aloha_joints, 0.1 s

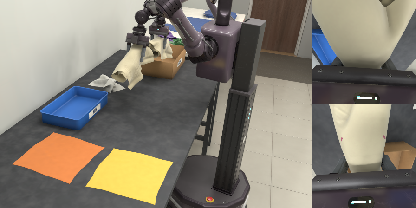R joints 139 17 -116 104 -70 42 71, 437 -49 222, 0 0 -100, 98 21 0, 64. L joints 158 35 -138 118 -84 38 65, 406 273 244, 0 26 -97, -99 -13 -3, 67. Torso joints 635. Base. Camera -458 1728 845, 40 -80 -45, -88 -47 6
[2.758, 0.614, -2.412, 2.053, -1.468, 0.661, 1.128, 0.61, 2.419, 0.305, -2.030, 1.814, -1.214, 0.730, 1.245, 0.58, 0.635, 0.000, 0.000, 0.000]

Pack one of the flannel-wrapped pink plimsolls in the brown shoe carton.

[2.760, 0.614, -2.412, 2.054, -1.470, 0.661, 1.127, 0.52, 2.421, 0.304, -2.029, 1.814, -1.216, 0.731, 1.246, 0.50, 0.635, 0.003, -0.007, -0.003]
